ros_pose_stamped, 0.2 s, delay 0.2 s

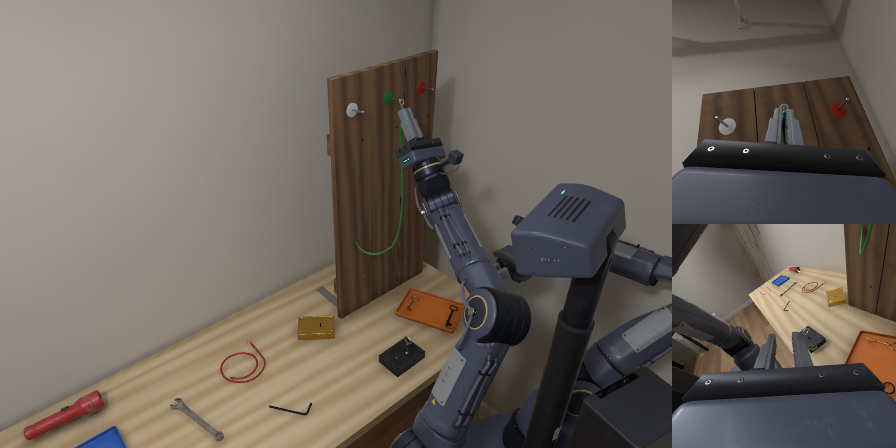R 302 -122 986, 12 95 -30, 91 -22 -35, 22. L 529 -44 1339, 68 2 73, 25 -95 -21, 5. Base. Camera -392 578 1760, 76 -36 -54, -45 -89 -4
right_pose: {position: {x: 0.3017, y: -0.1221, z: 0.9858}, orientation: {x: -0.693, y: -0.414, z: -0.362, w: 0.466}}
right_gripper: {position: 0.0224}
left_pose: {position: {x: 0.5293, y: -0.0439, z: 1.3394}, orientation: {x: -0.364, y: 0.054, z: -0.917, w: 0.157}}
left_gripper: {position: 0.0055}
base: {forward: 0.0000, left: 0.0000, turn_left: 0.000}

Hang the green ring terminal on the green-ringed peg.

right_pose: {position: {x: 0.3015, y: -0.1221, z: 0.9858}, orientation: {x: -0.693, y: -0.414, z: -0.362, w: 0.466}}
left_pose: {position: {x: 0.5367, y: -0.0438, z: 1.3422}, orientation: {x: -0.364, y: 0.054, z: -0.917, w: 0.157}}
left_gripper: {position: 0.0000}
base: {forward: 0.0000, left: 0.0002, turn_left: 0.000}
